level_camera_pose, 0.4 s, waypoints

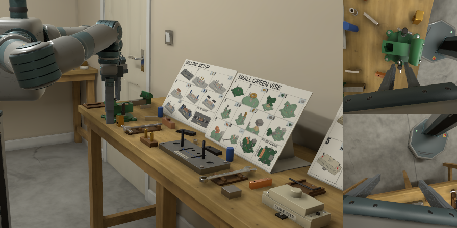R -191 346 1284, 0 100 0, -17 0 99, 128. L -265 446 1948, 0 100 0, -70 0 -71, 29. Base. Camera 535, 1 26 97, 100 -2 0
R452587571500600500483500599128 L434612737500600500430500429029 B500500500

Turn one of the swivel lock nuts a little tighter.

L434613737500600500430500429000
